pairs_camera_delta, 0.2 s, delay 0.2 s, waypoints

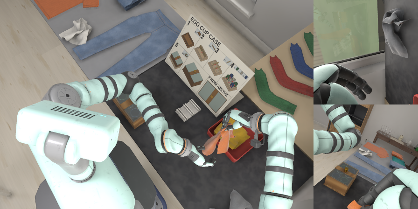R 236 79 928, -36 51 78, -54 -80 27, 0, tips 9 35 105, 17 40 105, 3 43 107. L 193 189 1026, 64 -10 76, -55 -75 36, 38, tips 13 -14 105, 18 -65 105, 4 -65 105. Base. Camera 1228, 0 -43 -90

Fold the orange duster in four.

R: position x=-1 y=+0 z=+0 grip=+1 thumb thumb_x=+6 thumb_y=+22 thumb_z=-8 index index_x=+0 index_y=-12 index_z=-5 middle middle_x=+1 middle_y=-9 middle_z=-5 | L: position x=+32 y=+5 z=+19 rotation rx=-1.7 ry=-3.0 rz=-2.1 grip=-1 thumb thumb_x=+0 thumb_y=+0 thumb_z=+0 index index_x=+0 index_y=+0 index_z=+0 middle middle_x=+0 middle_y=+0 middle_z=+0 | base forward=+0 left=+0 turn_left=+0.0
